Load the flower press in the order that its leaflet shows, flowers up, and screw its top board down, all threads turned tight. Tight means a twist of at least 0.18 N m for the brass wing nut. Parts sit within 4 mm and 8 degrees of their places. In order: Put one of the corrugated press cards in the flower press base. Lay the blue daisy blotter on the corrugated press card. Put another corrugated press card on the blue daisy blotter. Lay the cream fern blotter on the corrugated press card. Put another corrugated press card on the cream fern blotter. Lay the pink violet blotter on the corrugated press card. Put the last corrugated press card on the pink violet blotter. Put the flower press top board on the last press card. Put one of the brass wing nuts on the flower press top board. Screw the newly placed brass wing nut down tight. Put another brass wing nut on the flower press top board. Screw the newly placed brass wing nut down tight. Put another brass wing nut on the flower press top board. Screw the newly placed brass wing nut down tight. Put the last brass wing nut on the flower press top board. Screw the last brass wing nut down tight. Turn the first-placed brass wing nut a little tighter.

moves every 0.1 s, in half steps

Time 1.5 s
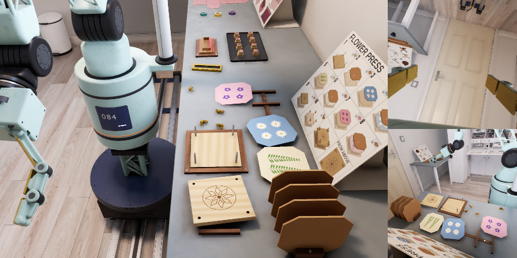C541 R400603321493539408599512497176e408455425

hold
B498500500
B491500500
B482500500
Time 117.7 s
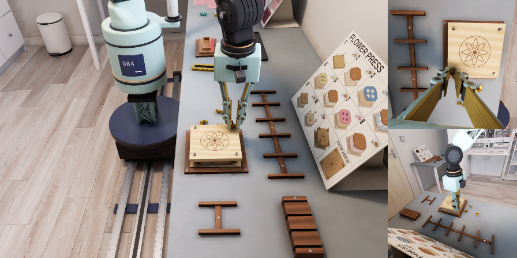C541 R523648434500600500402500521014e477486511

R500498500500580500500
R500498500500580500500
R500500500500582500500
R500500500500582500500
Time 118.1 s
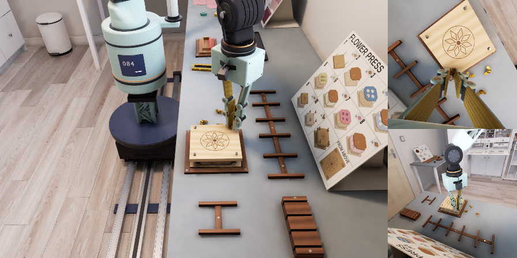C541 R523648434500600500433500574014e477486511

R500500500500580500500
R500500500500580500500
R500500500500580498500
R500500500500582498500
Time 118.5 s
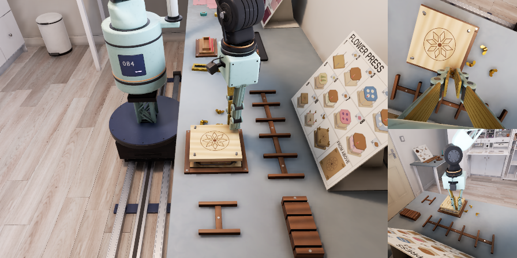C541 R523648434500600500480500598014e477486511

R500500500500582500500
R500500500500580500500
R500500500500580500500
R500500500500580500500
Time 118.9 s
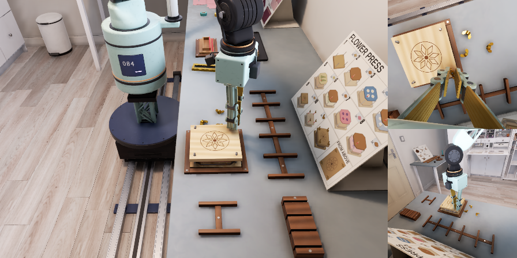C541 R523648434500600500548500588014e477486511

R500500500500570500500
R500500500500540500500
hold
hold
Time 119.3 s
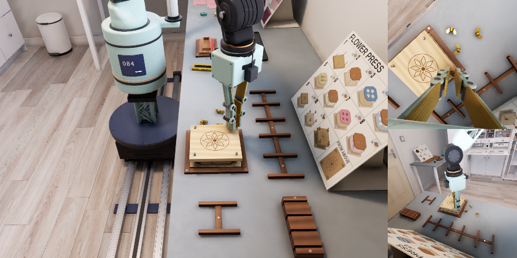C541 R523648434500600500574500567014e477486511

R500500500500464500524
R500500500500430500500
R500500500500418500500
R500500500500418500500
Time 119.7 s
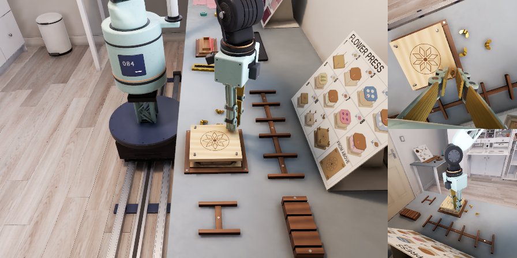C541 R523648434500600500548500588021e477486511

R500500500500418500500
R500500500500418500500
R500500500500418500500
R500500500500418500500
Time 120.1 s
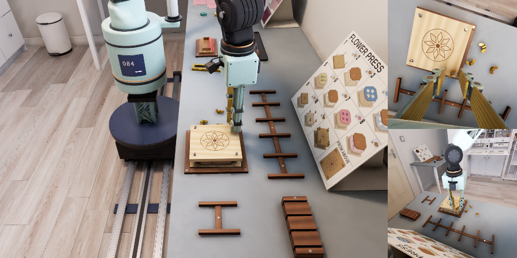C541 R523648434500600500479500598038e477486511

R500500500500418500500
R500500500500418500500
R500500500500420500500
R500500500500420500500
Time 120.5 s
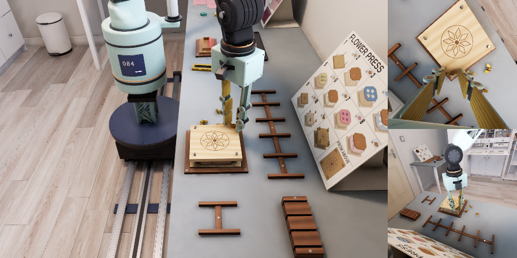C541 R523648434500600500426500567038e477486511

R500500500500418500500
R500500500500418500500
R500500500500418500500
R500500500500418500500
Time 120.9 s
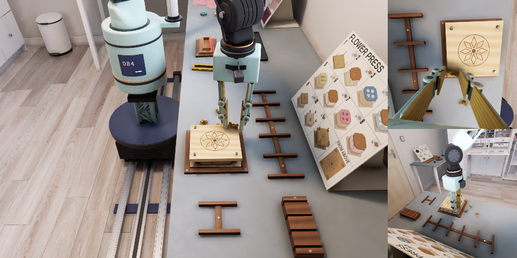C541 R523648434500600500401500511038e477486511

R500500500500420500500
R500500500500420500500
R500500500500418500500
R500500500500418500500
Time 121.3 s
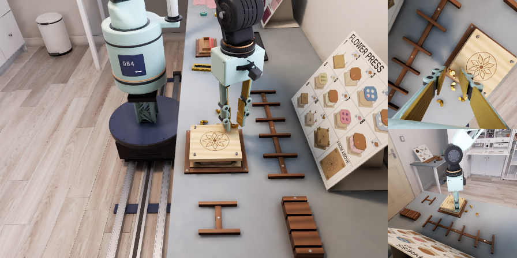C541 R523648434500600500409500458038e477486511

R500500500500418500500
R500500500500420500500
R500500500500420500500
R500500500500418500500
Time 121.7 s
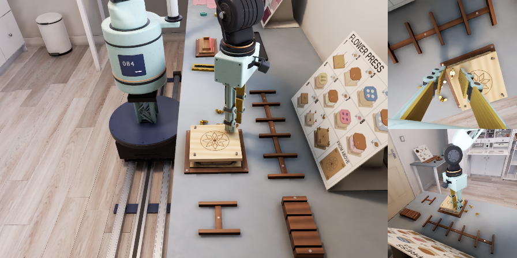C541 R523648434500600500458500409038e477486511

R500500500500418500500
R500500500500418500500
R500500500500418500500
R500500500500418500500
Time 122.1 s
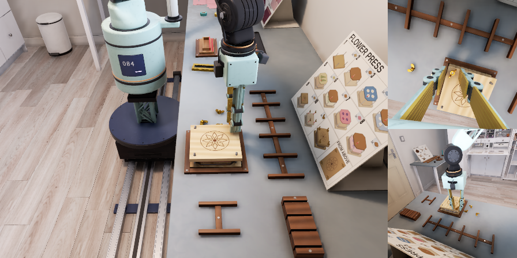C541 R523648434500600500520500402038e477486511

R500500500500418498500
R500500500500418498500
R500500500500420500500
R500500500500420500500
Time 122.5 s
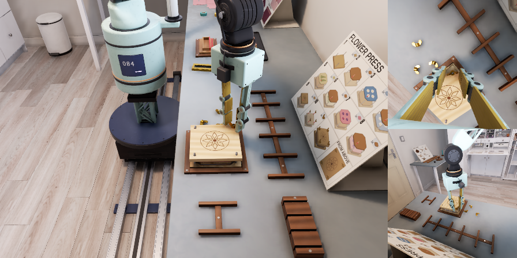C541 R523648434500600500573500432038e477486511

R500500500500418500500
R500500500498418500500
R502500500498418500500
R500500500500418500500
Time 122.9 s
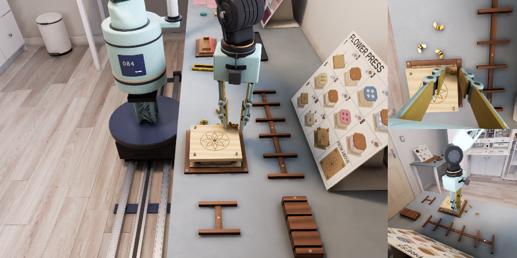C541 R523648434500600500599500488038e477486511

R500500500500418500500
R500500500500438500500
R500500500500472500500
hold
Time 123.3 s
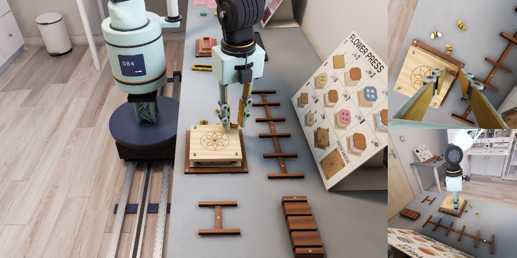C541 R523648434500600500595500531038e477486511

hold
hold
R500500500500500500476
R500500500500502500500
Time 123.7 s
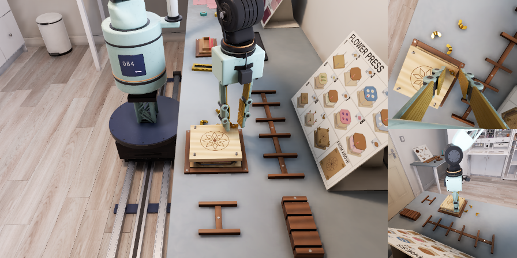C541 R523648434500600500595500532038e477486511

R500500500500504500500
R500500500500510500500
R500500500500536500500
R500500500500564500500
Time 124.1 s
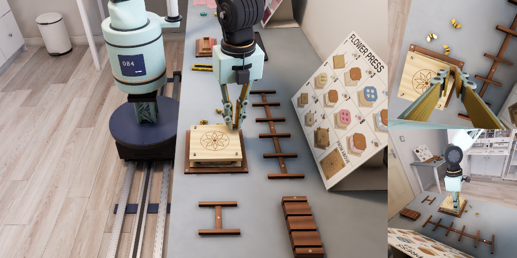C541 R523648434500600500599500512014e477486511

R500500500500578500500
R500500500500580500500
R500498500500580500500
R500498500500580500500
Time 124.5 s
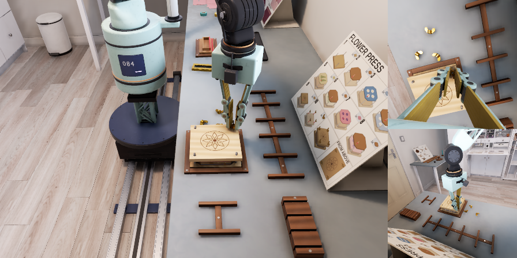C541 R523648434500600500588500453014e477486511

R500500500500578500500
R500500500500578500500
R500500500500578500500
R500500500500580500500
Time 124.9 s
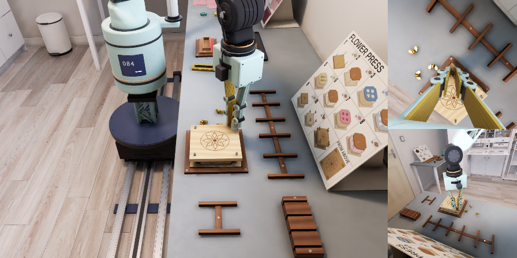C541 R523648434500600500546500411014e477486511

R502500500500580500500
R502500500500578500500
R500500500500578500500
R500500500500580500500
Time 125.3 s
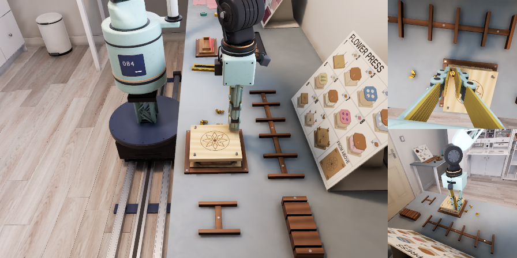C541 R523648434500600500488500401014e477486511

R500500500500578500500
R500500500500578500500
R500500500500580500500
R500500500500580500500
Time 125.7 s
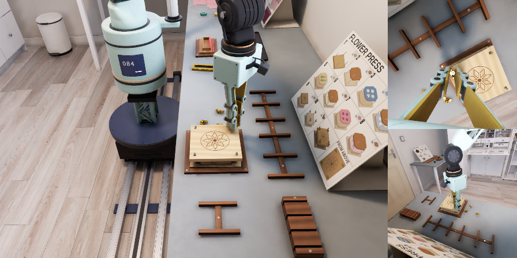C541 R523648434500600500433500426014e477486511

R500500500500578500500
R500500500500578500500
R500500500500578500500
R500500500500578500500
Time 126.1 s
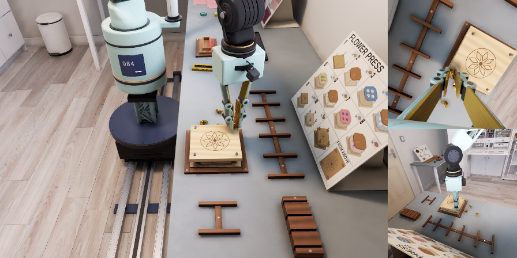C541 R523648434500600500403500476014e477486511

R500500500500578500500
R500500500500578500500
R500500500500578500500
R500500500500580500500
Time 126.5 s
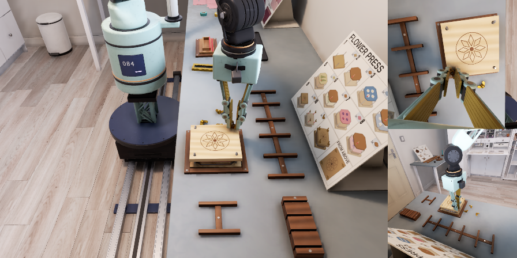C541 R523648434500600500406500535014e477486511

R500500500500580500500
R500500500500578500500
R500500500500578500500
R500500500500580500500
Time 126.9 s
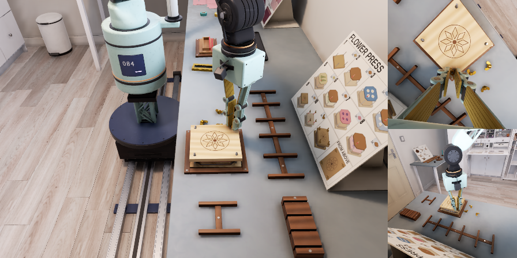C541 R523648434500600500443500582014e477486510

R500500500500578500500
R500500500500578500500
R500500500500578500500
R500498500500580500500
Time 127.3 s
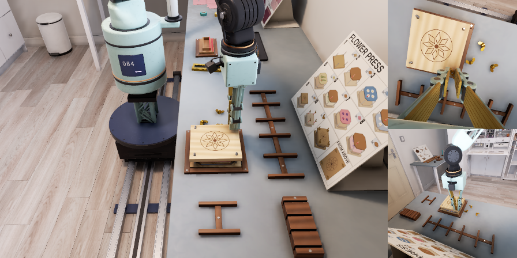C541 R523648434500600500500500600014e477486510

R500498500500580500500
R500500500500578500500
R500500500500556500500
R500500500500526500500
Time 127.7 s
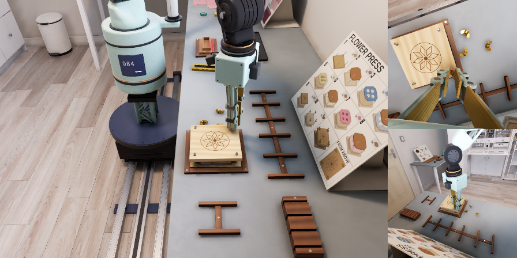C541 R523648434500600500546499589014e477486510

hold
hold
R500500500498498500525
hold
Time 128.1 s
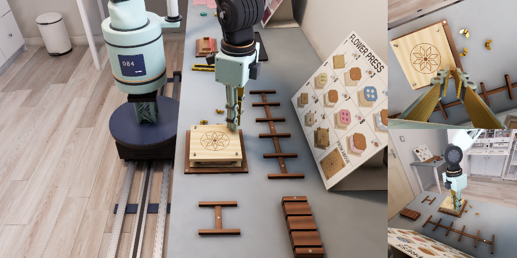C541 R523648434500600500547500588020e477486511

R500500500500500500500
hold
hold
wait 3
R500500500500466500500
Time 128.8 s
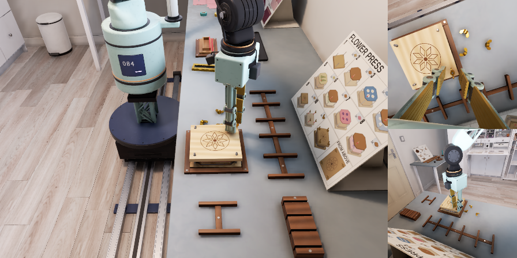C541 R523648434500600500547500588039e477486511

R500500500500432500500
R500500500500420500500
R500500500500420500500
R500500500500420500500
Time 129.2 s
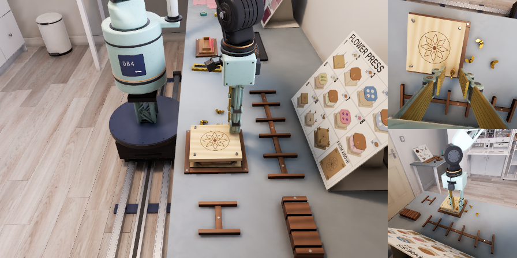C541 R523648434500600500501500600039e477486511

R500500500500420500500
R500500500500420500500
R500500500500420500500
R500500500500420500500
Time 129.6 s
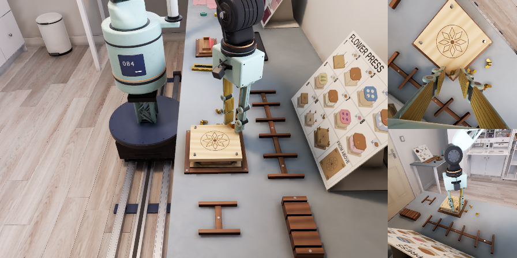C541 R523648434500600500437500577039e477486511

R500500500500420500500
R500500500500420500500
R500500500500420500500
R500500500500422500500
